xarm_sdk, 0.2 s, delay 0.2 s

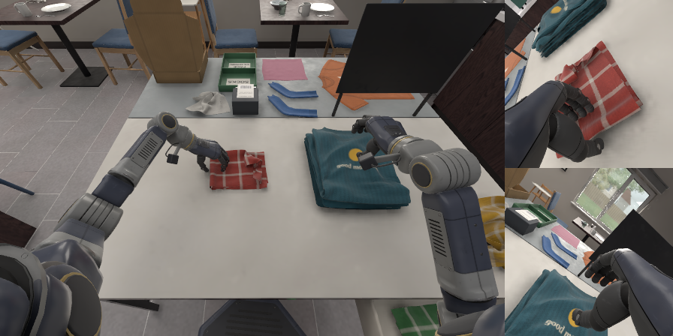R 539 -246 1022, 47 6 -88, 87 12 47, 52, tips 15 13 125, 21 81 125, 4 80 125, -13 81 122, -28 83 109. L 569 187 817, 1 -4 -100, -19 98 -4, 43, tips 14 -18 125, 21 -76 126, 4 -76 126, -13 -76 121, -28 -78 110. Base. Head 5 52. Camera 109 6 1430, 61 5 -79, 9 -100 0
right.set_servo_cartesian([539.3, -246.4, 1021.9, 152.0, 0.0, 97.9])
right.set_gripper_position(461)
right.move_thumb(15.1, 13.2, 124.7)
right.move_index(20.9, 80.7, 125.2)
right.move_middle(4.0, 80.0, 125.0)
right.move_ring(-12.8, 81.4, 122.0)
right.move_little(-27.6, 82.7, 109.4)
left.set_servo_cartesian([568.8, 186.9, 817.4, -177.8, 0.0, -168.9])
left.set_gripper_position(381)
left.move_thumb(14.4, -17.7, 124.6)
left.move_index(21.2, -75.6, 125.5)
left.move_middle(4.1, -75.8, 125.6)
left.move_ring(-13.0, -75.9, 121.5)
left.move_little(-27.7, -78.3, 109.6)
base.move(0.0, 0.0, 0.0)
head.move(5.0, 51.9)

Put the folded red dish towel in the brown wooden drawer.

right.set_servo_cartesian([539.3, -246.2, 1021.9, 152.0, 0.1, 97.9])
right.set_gripper_position(462)
right.move_thumb(15.3, 13.3, 124.8)
right.move_index(20.9, 80.5, 125.3)
right.move_middle(4.0, 80.0, 124.9)
right.move_ring(-12.8, 81.7, 121.9)
right.move_little(-27.4, 83.2, 109.2)
left.set_servo_cartesian([568.9, 187.0, 813.4, -177.6, 0.0, -168.9])
left.set_gripper_position(383)
left.move_thumb(15.5, -18.5, 124.5)
left.move_index(21.1, -75.8, 125.5)
left.move_middle(4.1, -75.9, 125.6)
left.move_ring(-13.0, -74.5, 121.5)
left.move_little(-27.7, -76.9, 109.6)
